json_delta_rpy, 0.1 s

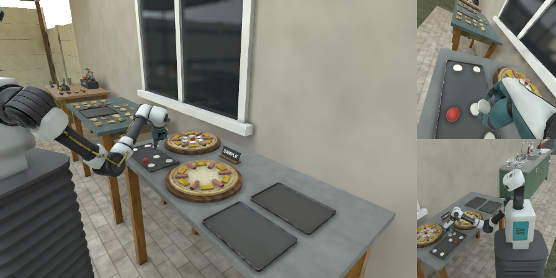R 567 -221 82, -5 12 -99, 89 45 1, 17, tips 15 24 125, 15 70 125, 6 43 69, -10 41 61, -22 40 55. Base. Camera -453 -925 585, 87 35 -36, 37 -93 0

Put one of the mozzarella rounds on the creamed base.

{"arm": {"position": {"x": -10.3, "y": -22.7, "z": 0.0}, "rotation": {"roll": 0.2, "pitch": -0.4, "yaw": 1.1}, "grip": 0.03}}
